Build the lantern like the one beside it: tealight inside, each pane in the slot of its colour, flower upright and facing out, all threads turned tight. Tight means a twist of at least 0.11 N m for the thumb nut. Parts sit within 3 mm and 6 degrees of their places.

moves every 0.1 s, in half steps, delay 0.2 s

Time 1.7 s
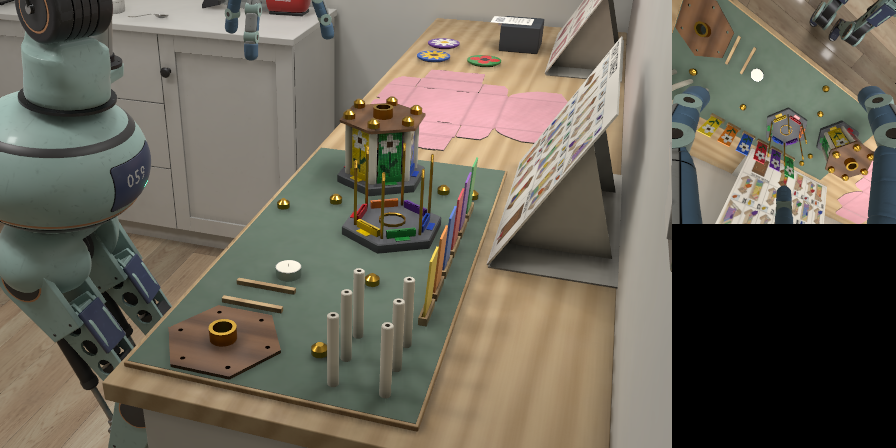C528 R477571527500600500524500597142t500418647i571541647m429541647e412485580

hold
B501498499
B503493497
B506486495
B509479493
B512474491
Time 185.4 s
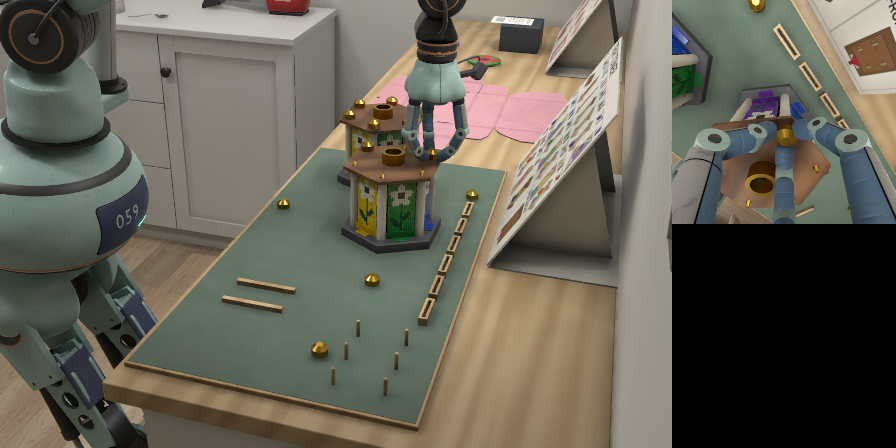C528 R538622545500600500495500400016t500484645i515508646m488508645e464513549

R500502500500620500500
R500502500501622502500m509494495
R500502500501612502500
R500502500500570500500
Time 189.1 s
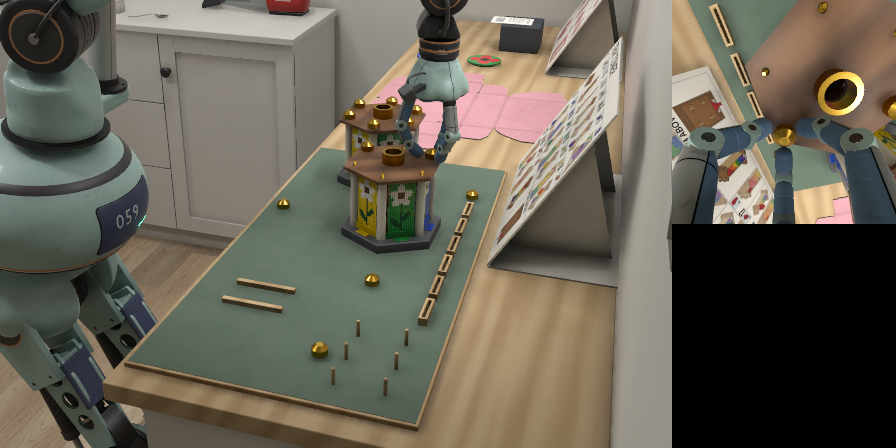C528 R538621545499600500449500586027t500478646i519511646m482510646e464513549

R500498500500428500500t500504500i496497500m504498500
R500500500t500504500i499500500m500501500
R500500500500496500500t500502499i496498498m503499499
Rt500505497i492495495m508496496
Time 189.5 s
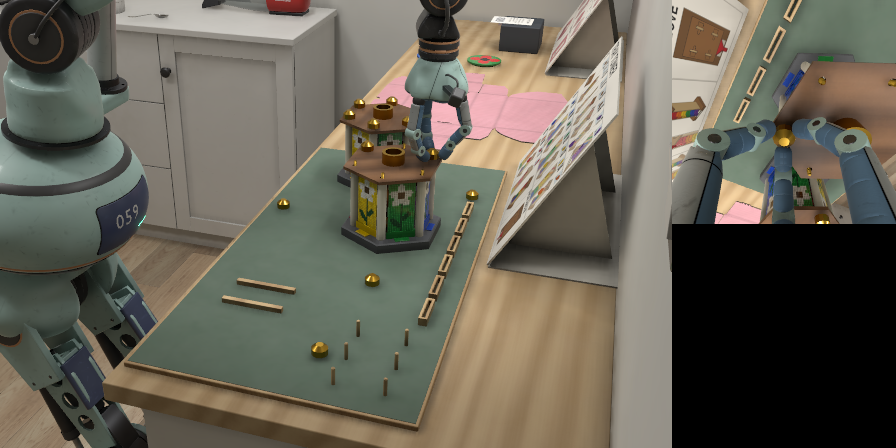C528 R538621545500600500404500528020t500483647i515509647m484509647e464513549

R500500500500508500500t500508495i488492493m513493493
R500500500500550500500
R500500500500594500500t500508496
R499500498500616500500
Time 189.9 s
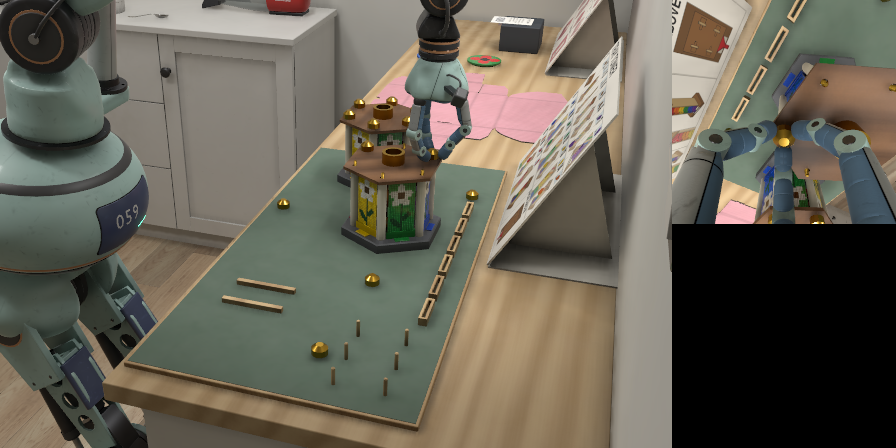C528 R538621545500600500404500529017t500484646i514508646m485508646e464513549

R499500498500620500500i488494494m510493495
R499500498500620500500
R500500500500620500500
R500500500500622500500
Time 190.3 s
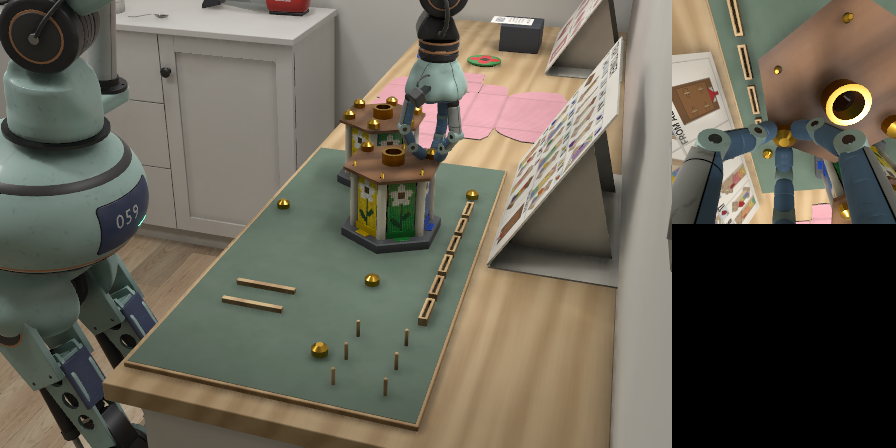C528 R538622545500600500452500588017t500484646i514508646m486508646e464513549

R500500500500618500500
R498500501500618500500
R498500501501622502500
R500500500501622502500
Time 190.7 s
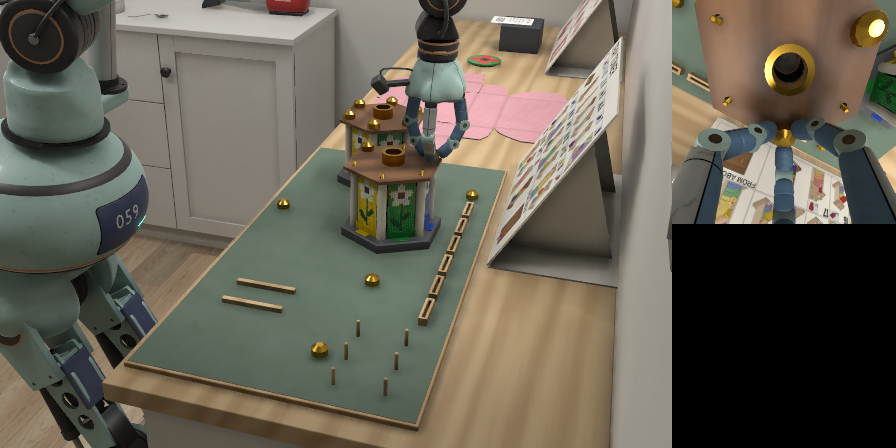C528 R538622545500600500538500592017t500484646i514508646m486508646e464513549

R500500500500618500500
R498500501500620500500
R500500500500620500500
R500500500500620500500
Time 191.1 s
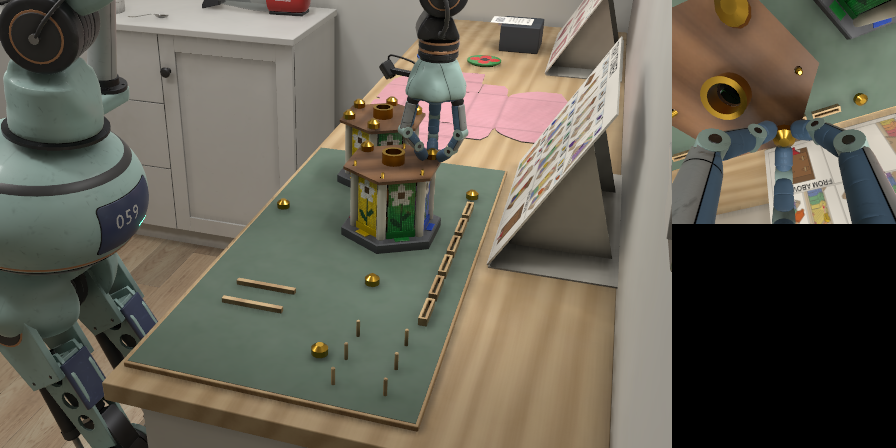C528 R538622545500600500596500527017t500484646i514508646m485508646e464513549

R500500500500620500500
R500500500500620500500
R500500500500618500500
R500500500500620500500
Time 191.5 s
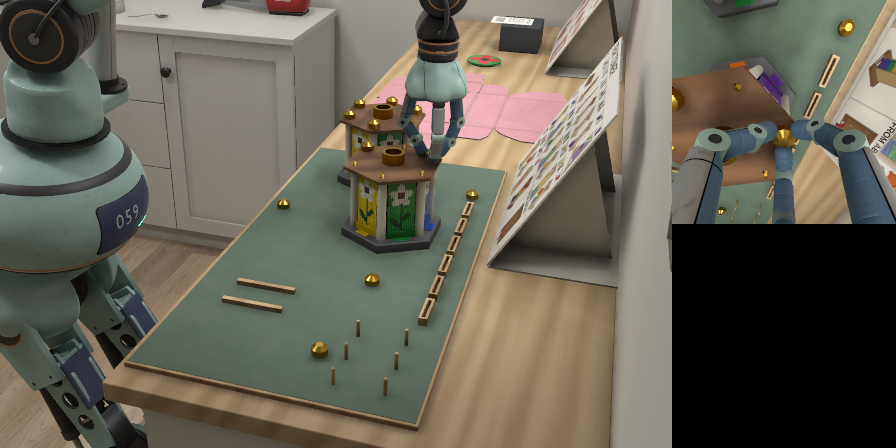C528 R538622545500600499581500441017t500484646i514508646m485508646e464513549

R500500500500620500500
R500500500500620500500
R500498500502618499500
R500498500500622500500
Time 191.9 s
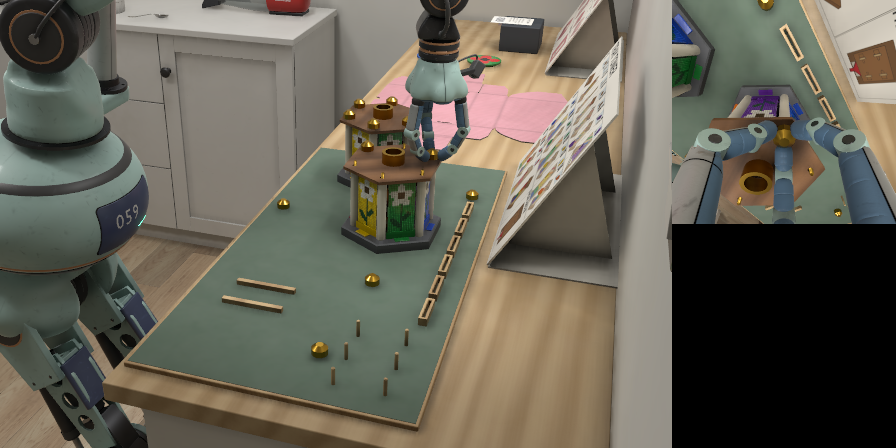C528 R538622545499600499505499400016t500484646i514508646m486508646e464514549

R500500500500622500500t500506497i490496495m507494496
R500498500500620500500t500502499i497499499m503498499
R500496500500610500500t500499500i501501500m499501500
R502496499500570500500t500497500i503502500m497502500
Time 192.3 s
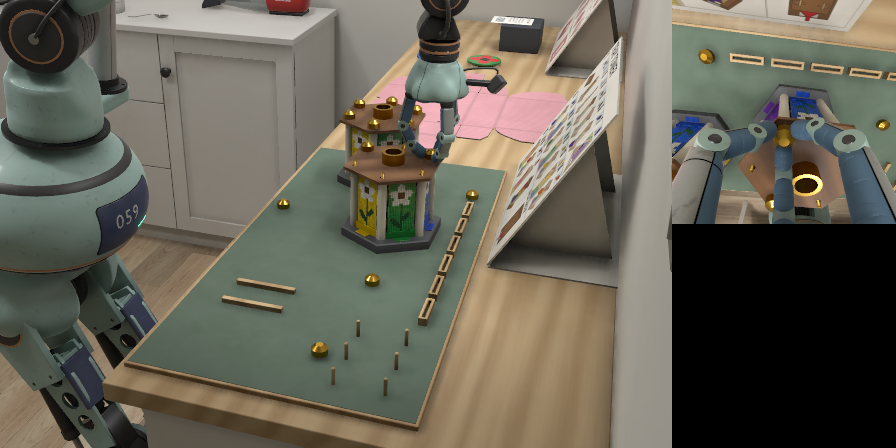C528 R538622545499600500425499434017t500484646i514508646m485508646e464514549

R500498500499526498500
hold
R500500500i502501500
R500500500501490502500t500499500m499501500
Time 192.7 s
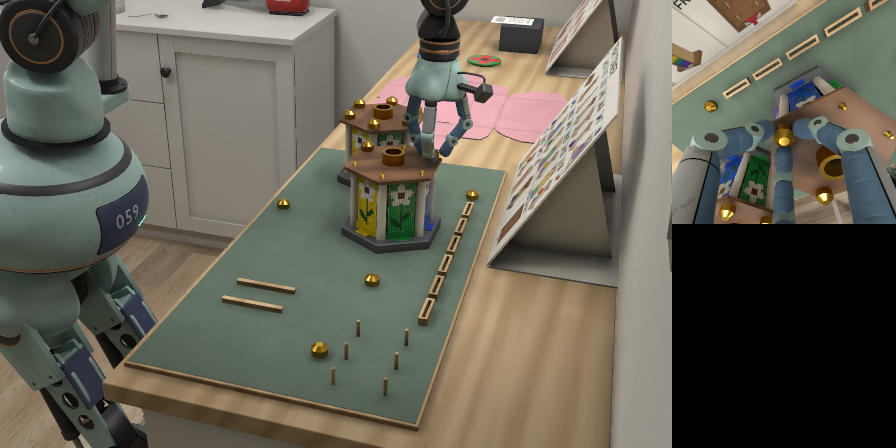C528 R538621545500600500402500481023t500481646i517509646m483510646e464513549

R500498500500450500500t500498500i501501500
R500498500500406500500
R500500500500384500500
R500500500500380500500t500499501m499500501
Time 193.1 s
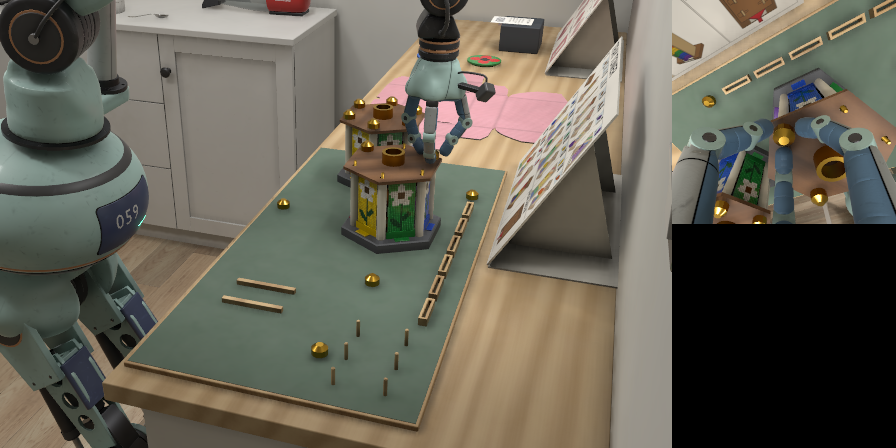C528 R538621545500600500406500466026t500479646i518510646m482510646e464513549

R500500500500380500500
R500500500500380500500
R500500500500380500500
R500500500500380500500
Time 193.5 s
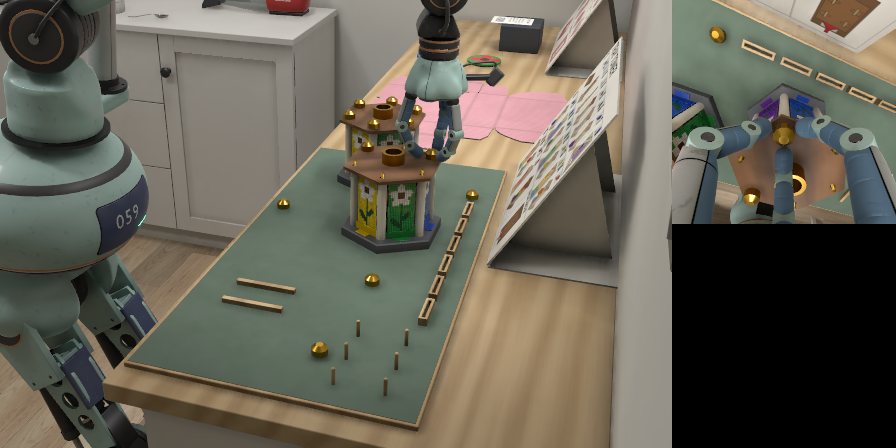C528 R538621545499600500465500406028t500478647i519511646m481511647e464513549

R500502500500380500500
R502502499500382500500
R500500500500380500500
R500500500500380500500
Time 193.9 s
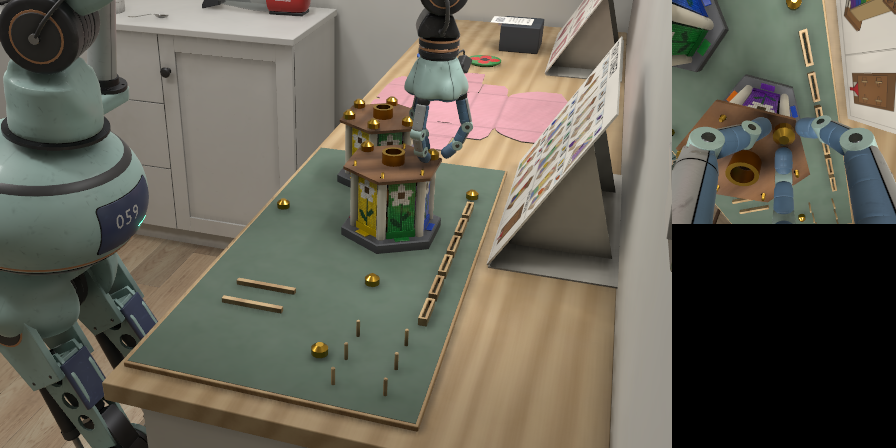C528 R538621545500600499561500421028t500478647i519511646m481511647e464513549

R500500500500380500500
R500500500500380500500
R500500500500380500500
R500500500500382500500
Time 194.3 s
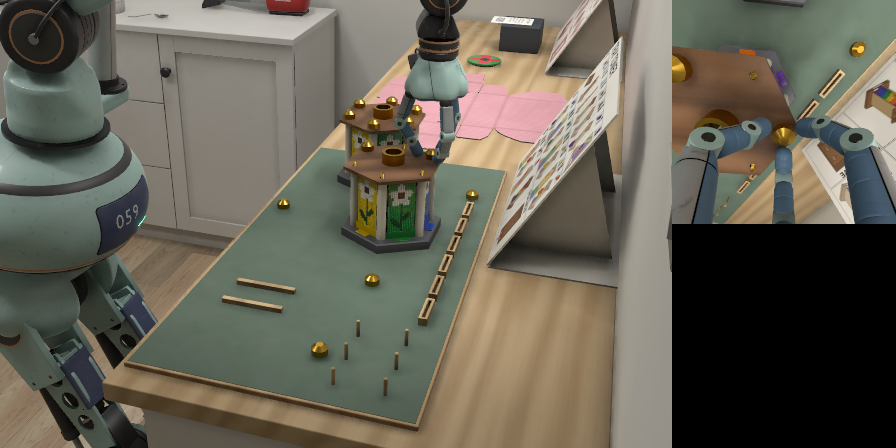C528 R538621545500600499599500488028t500478647i519511646m481511647e464513549

R500500500500382500500
R500500500500382500500
R500500500500380500500
R500502500500380500500
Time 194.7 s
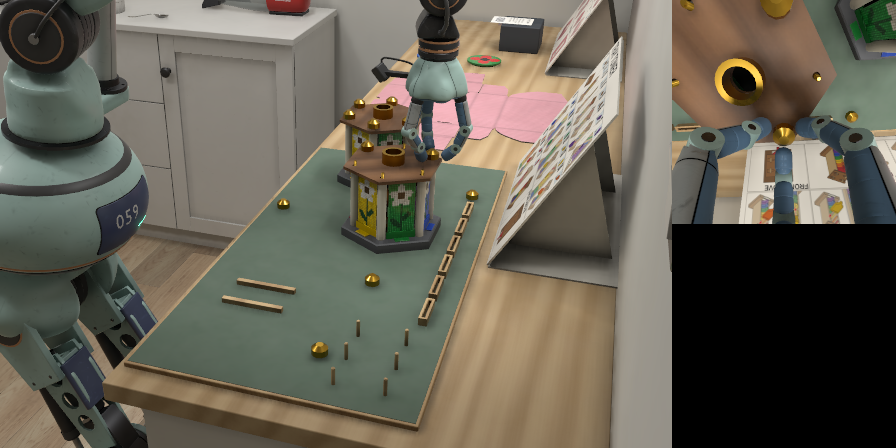C528 R538621545500600500572500570028t500478647i519511646m481511647e464513549

R500502500500380500500
R500500500500378500500
R500500500500380500500
R500500500499380498500t500505500i496498500m505497500
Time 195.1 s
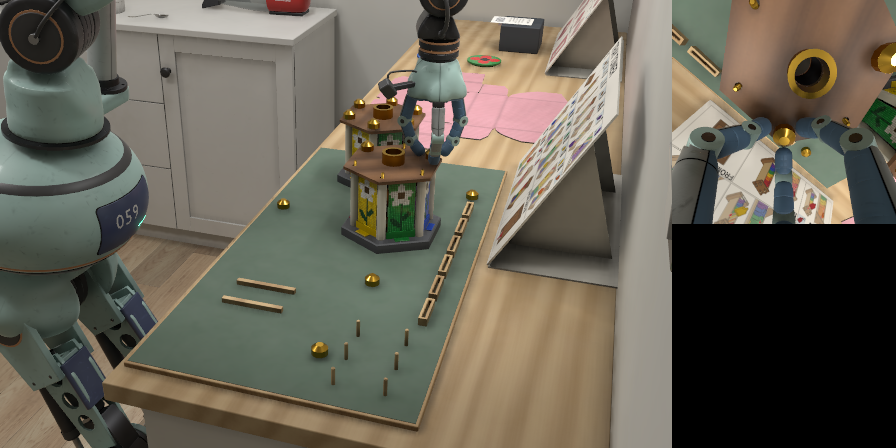C528 R538621545500600500490500600028t500478647i519511646m481511647e464513549

R500500500499382498500
R500500500500386500500t500506500i496498500m506497500
R500500500500430500500t500505500i496497500m506497499
R500500500500474500500t500502499i498498499m504499498
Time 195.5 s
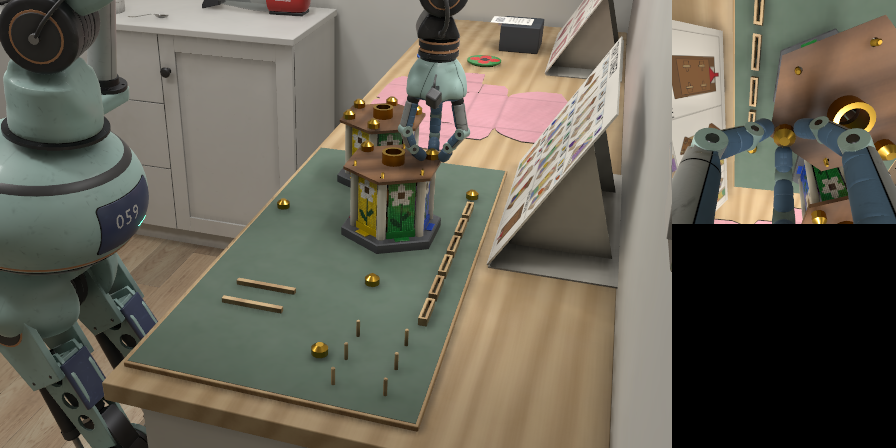C528 R538621545500600500416500555021t500481647i516509647m484509647e464513549

Rt500505497i494495496m508496495
Rt500509495i489493493m512494493
R500500500500510500500t500510495i488492493m514493493
R502500499500550500500
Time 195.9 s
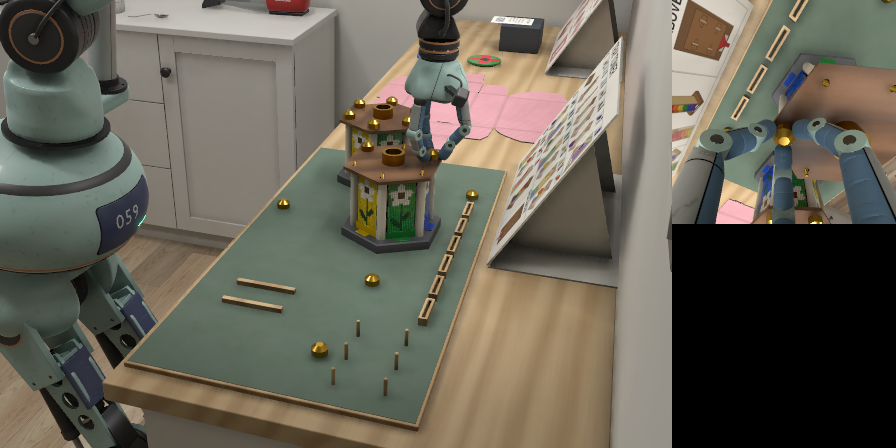C528 R538621545500600500403500526018t500483647i515509647m485508647e464513549

R502500499500596500500m513493493
R501500497500616500500
R501500497500620500500i489493494m512492493
R500498500500620500500
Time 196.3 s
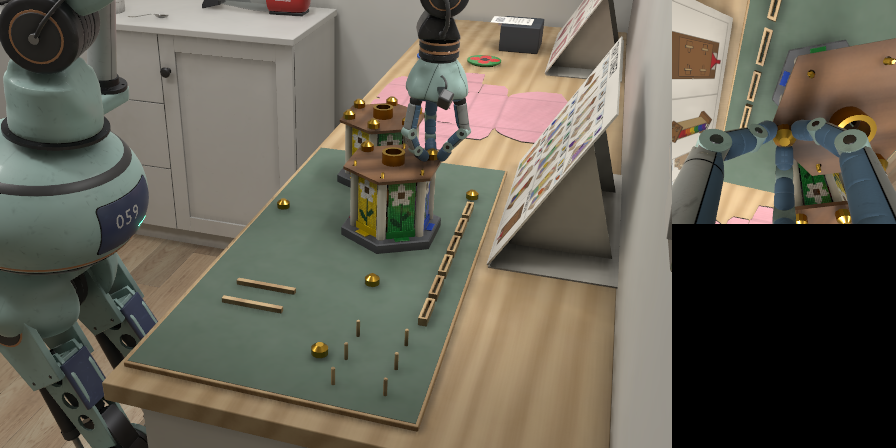C528 R538622545500600500419500558016t500484646i514508646m486508646e464514549

R500498500500620500500
R499500498500620500500
R499498498500620500500
R499498498500620500500
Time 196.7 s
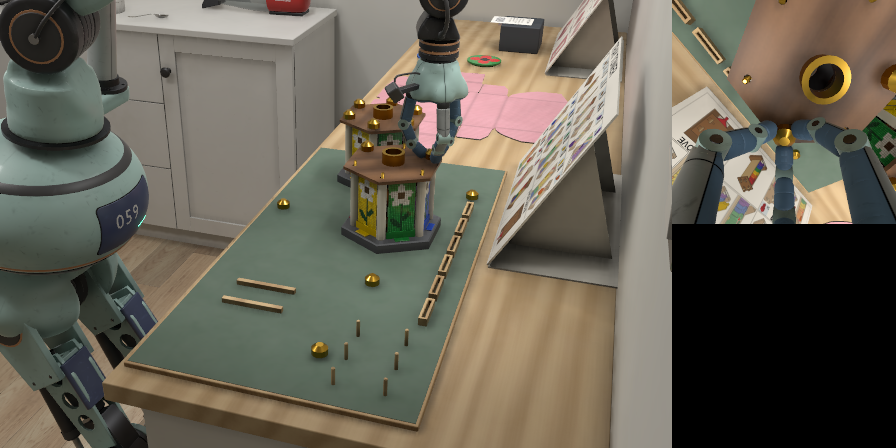C528 R538622545500600500495500600016t500484646i515508646m487508646e464514549

R499500498500620500500
R499500498501620502500i487494494m511492494
R500498500501622502500
R500498500500618500500
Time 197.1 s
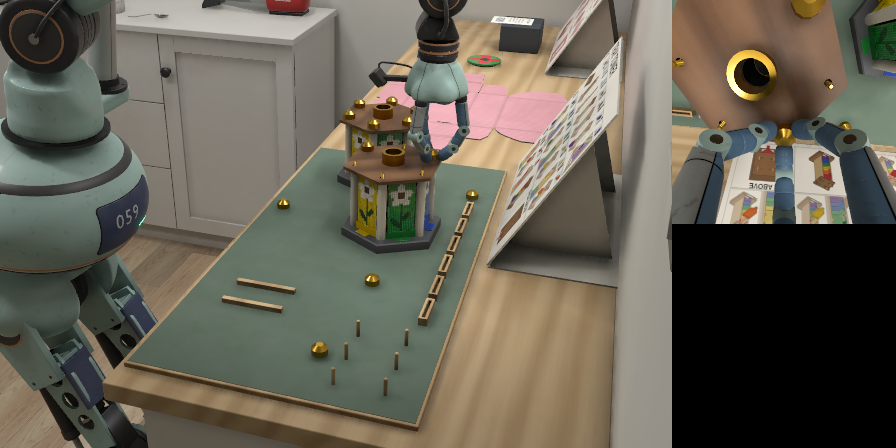C528 R538622545500600500574500567016t500484646i515508646m487508646e464513549

R500500500500620500500
R500500500500620500500
R500498500500620500500
R500498500500622500500
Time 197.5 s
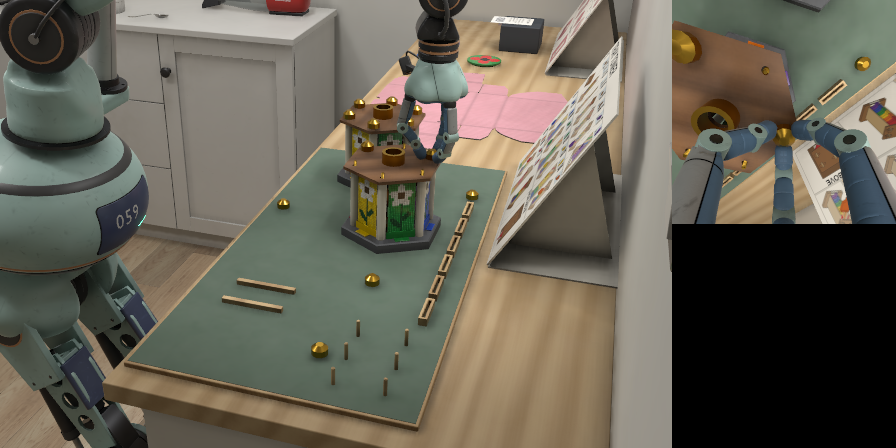C528 R538622545500600500599500483016t500484646i514508646m486507646e464513549

R500500500500620500500
R500500500500620500500
R500498500500620500500
R500498500500622500500
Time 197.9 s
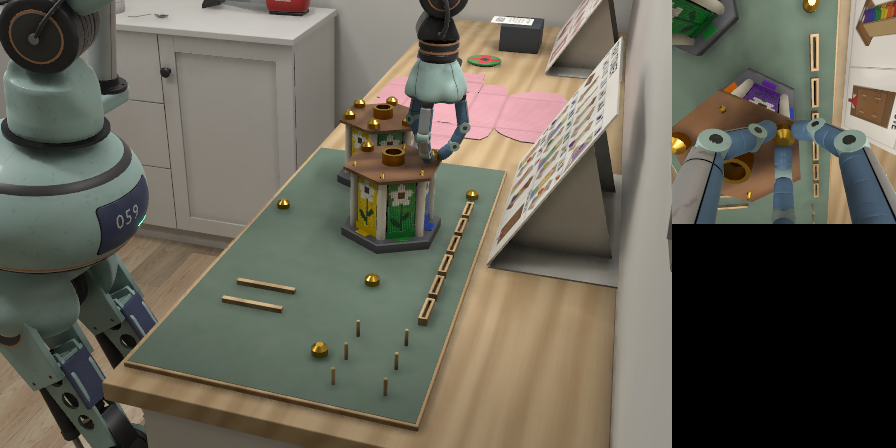C528 R538622545500600499548500412016t500484646i514508646m486507646e464514549

R500500500500620500500
R500500500500620500500
R500498500500620500500t500507497i491495496m508494496
R502498499500618500500t500502499i497498499m503498499
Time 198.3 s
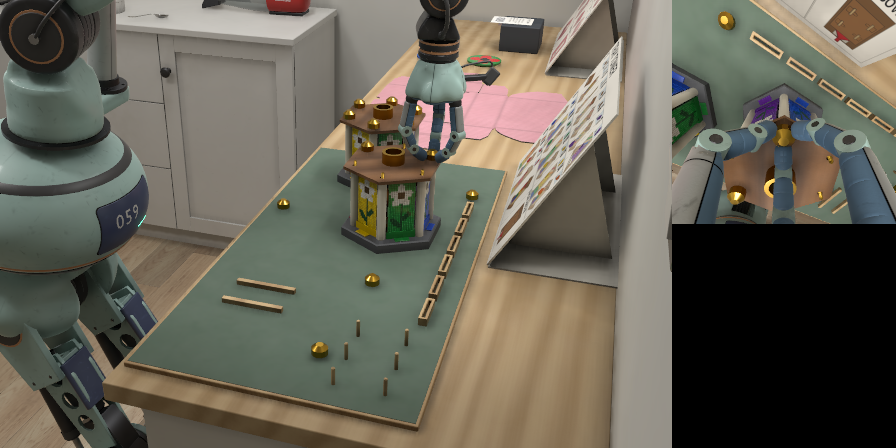C528 R538622545499600500462499408016t500484646i514508646m486507646e464514549

R502496499500612500500t500499500i501501500m499501500
R500496500499570498500t500497500i503502500m498501500
Rt500496499i503502499m497501499
R500500500500504500500t500497500
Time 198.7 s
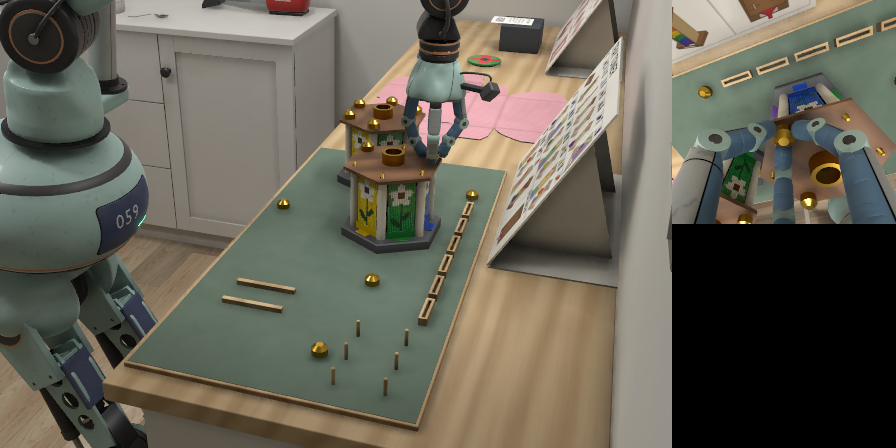C528 R538622545499600500404499471019t500482647i515509647m485508647e464514549

Rt500499500i501501500
R500500500500492500500i501500500m498502500
R500498500500450500500t500499500i501500501
R500498500500404500500
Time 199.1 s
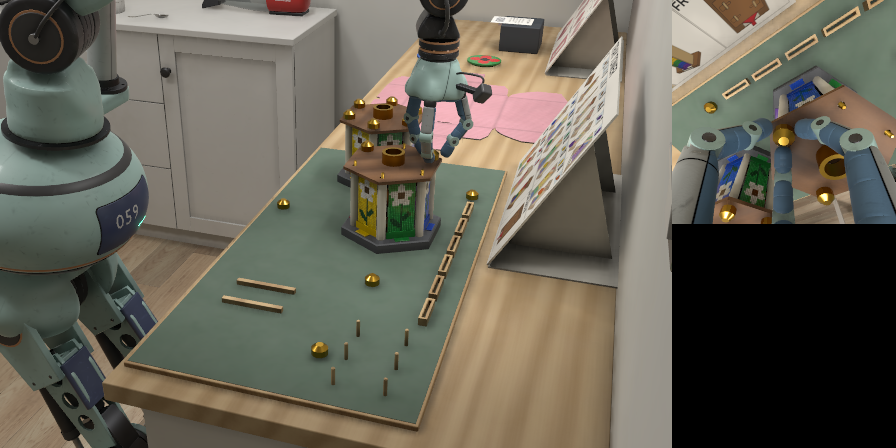C528 R538621545500600500402500482025t500479646i517511646m482509646e464513549

R500500500500386500500
R500500500500380500500i501500500
R500500500500378500500
R500500500500380500500
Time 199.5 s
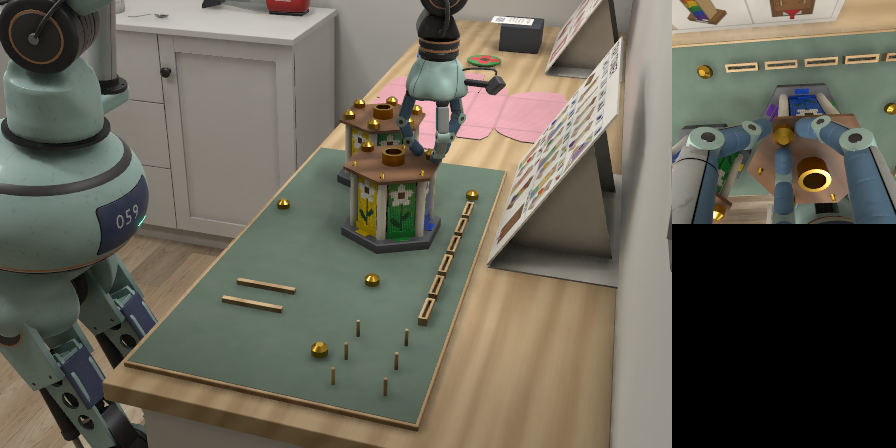C528 R538621545500600500428500431028t500478646i518511647m481511646e464513549

R500500500500382500500
R500500500500380500500
R500502500500380500500
R500502500500382500500
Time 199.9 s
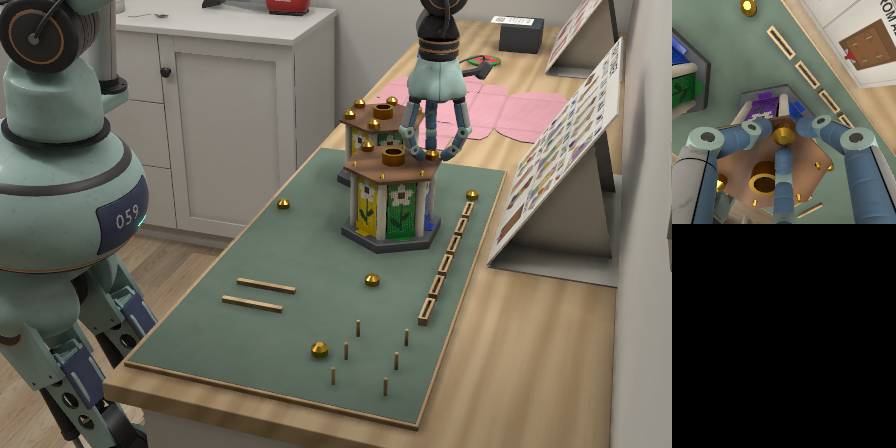C528 R538621545500600499509500400028t500478646i519511646m481511646e464513549

R500500500500380500500
R500500500500380500500
R500500500500380500500
R500500500500380500500
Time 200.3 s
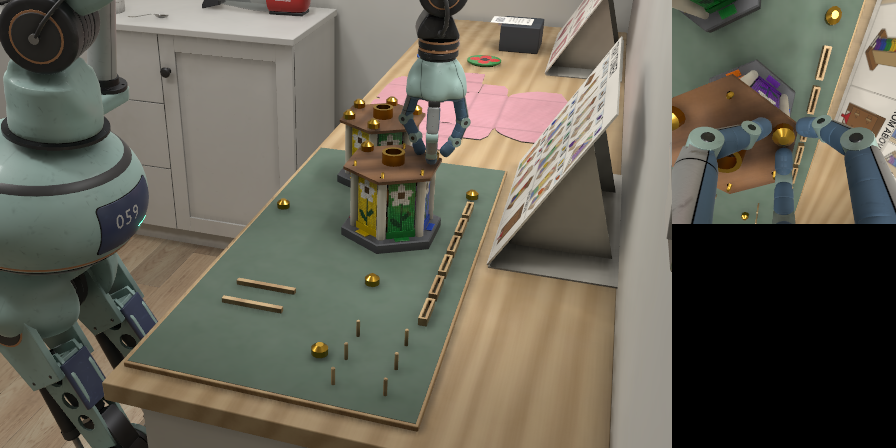C528 R538621545500600500584500445028t500478646i519511646m481511646e464513549

R500500500500378500500
R500500500500380500500
R500500500500382500500
R500500500500382500500
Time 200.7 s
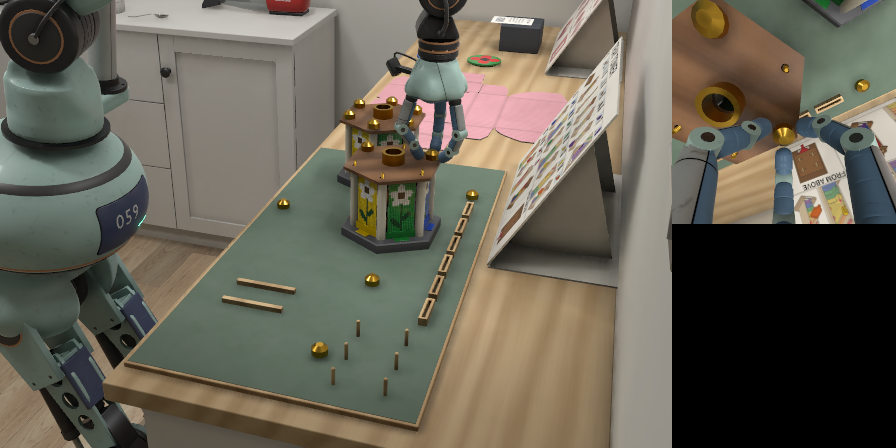C528 R538621545500600500595500532028t500478646i519511646m481511646e464513549

R500502500500380500500
R500502500500382500500
R500500500499378498500
R500500500499378498500
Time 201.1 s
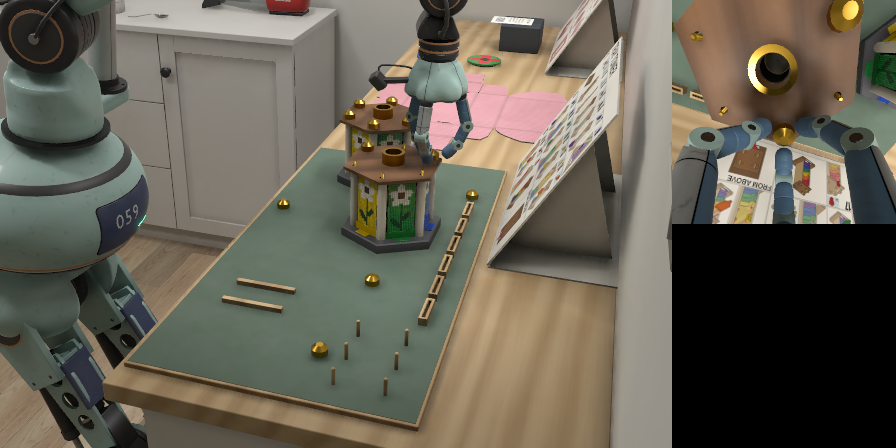C528 R538621545500600500536500593028t500478646i519511646m481511646e464513549

R500500500500378500500
R500500500500382500500t500504500i496498500m504498500
R500500500500382500500
R500500500499388498500t500504500i496498500m504498500
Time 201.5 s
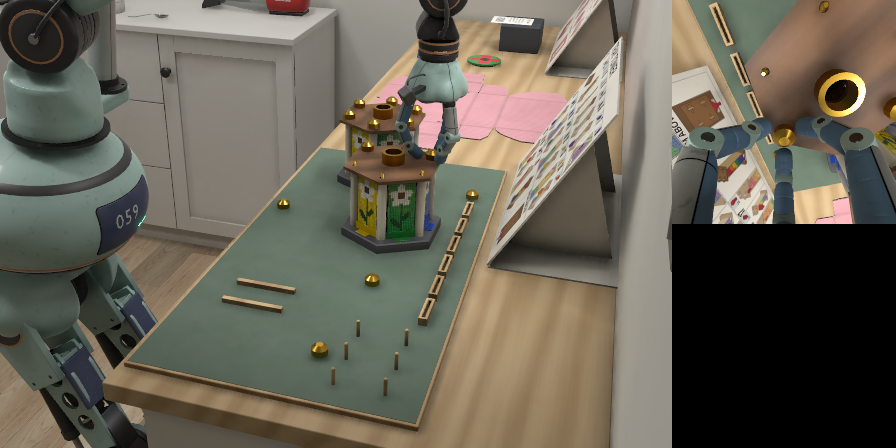C528 R538622545500600500448500585028t500478646i519511646m481511646e464514549

R500500500499430498500t500504500i496498500m504498500
R500500500t500504500i498499500m504498500
R500500500500496500500t500501500i498499499m502499499
Rt500504497i493496496m507497496
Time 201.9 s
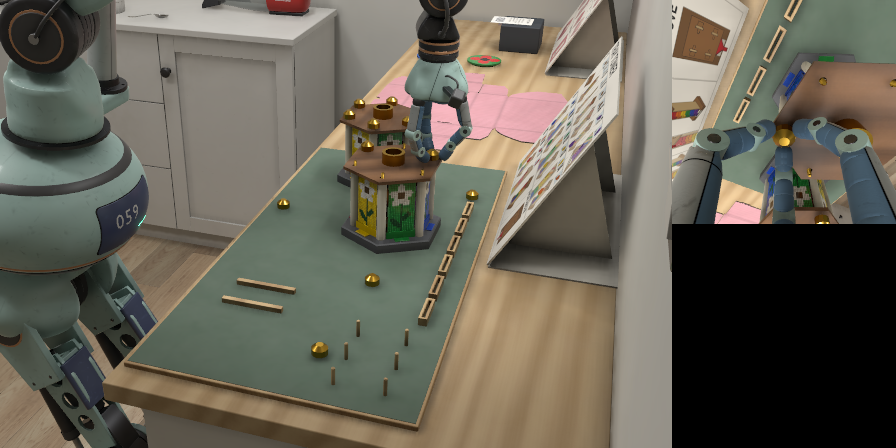C528 R538622545500600500404500528020t500482647i515509647m484509647e464513549

Rt500508496i489493494m511494494
R500500500500508500500t500509495i488492493m513493493
R500500500500544500500
R500500500500582500500t500508496m512494494
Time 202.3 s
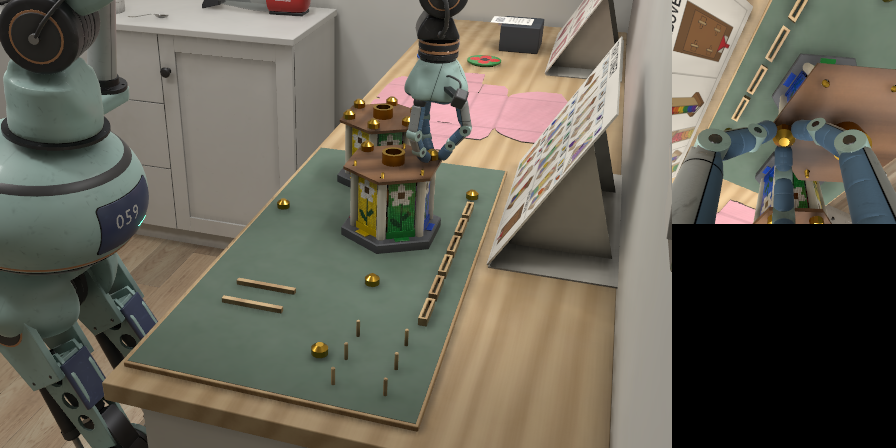C528 R538622545500600500404500527017t500484646i514508646m485508646e464513549

R500500500500602500500i488494494
R500500500500604500500
R500500500500606500500
R500498500500606500500
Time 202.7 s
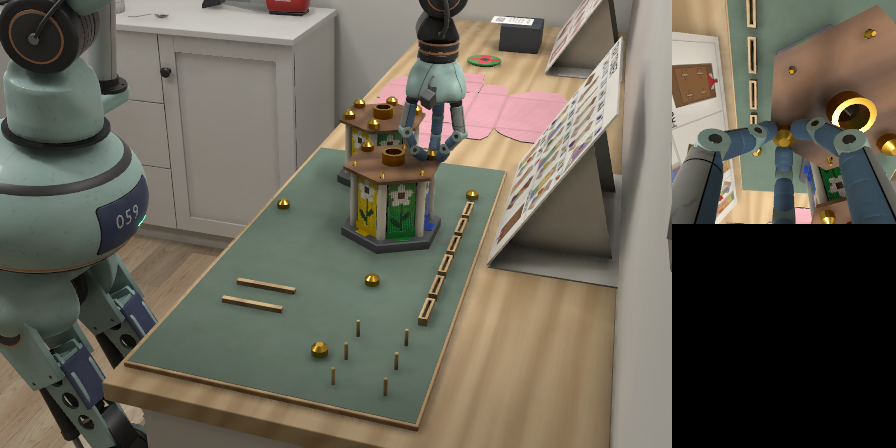C528 R538622545500600500444500583016t500484646i514508646m486508646e464513549

R500498500500604500500
R500500500500604500500
R499500498500606500500
R500500500500606500500
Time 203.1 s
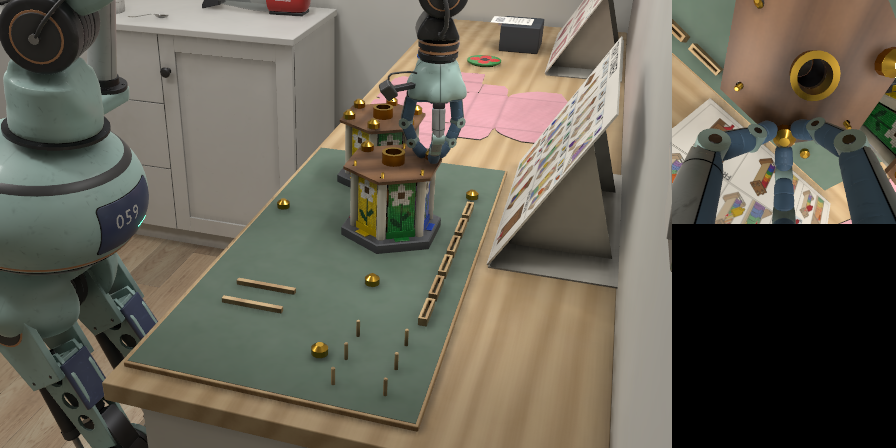C528 R538622545500600499508501600017t500484646i515508646m486508646e464513549

R500500500500604500500
R500498500502596499500
R500500500502562499500t500506497i489497495m508493495
Rt500505498i490499496m506494496
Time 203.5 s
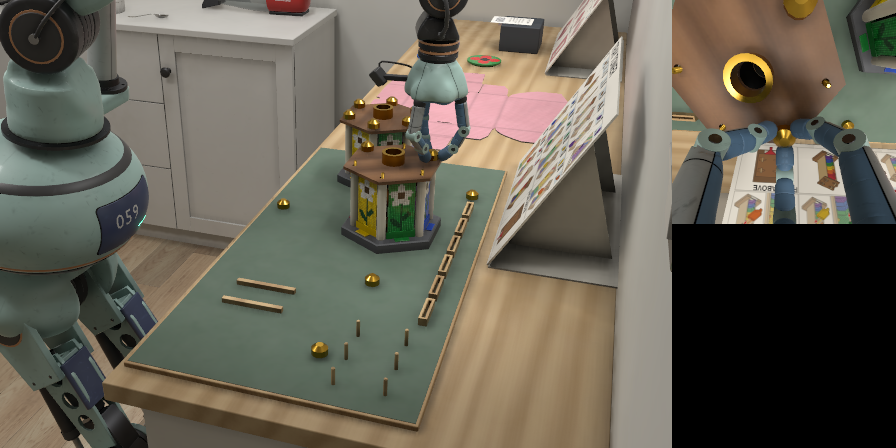C528 R538622545500600499577500564017t500484646i515507646m487509646e464514549

hold
Rt500506498i489498496m507493496
R499500498500508500500t500509496i486496494m510491494
R499500498500544500500t500514493i480492489m517488489
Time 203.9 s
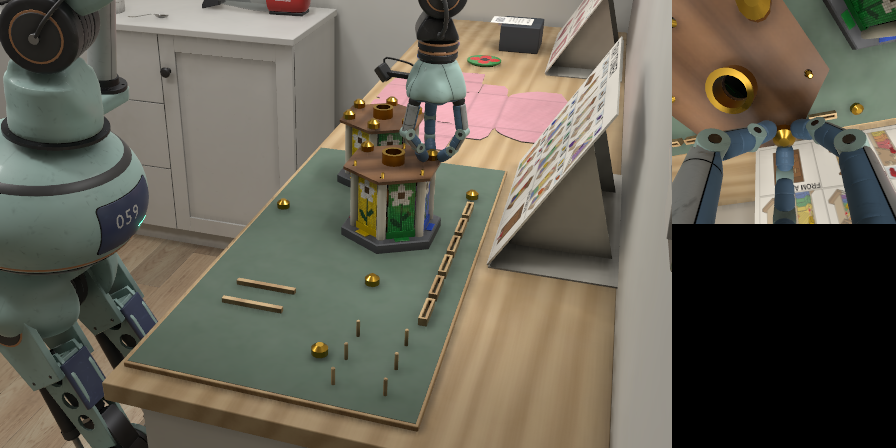C528 R538622545500600500587500550017t500483646i515507646m486509646e464513549

R500502500500576500500t500515492i478491487m519486487
R500502500500574500500i478491487
R500500500500556500500
R500500500500544500500i478492488m517485488
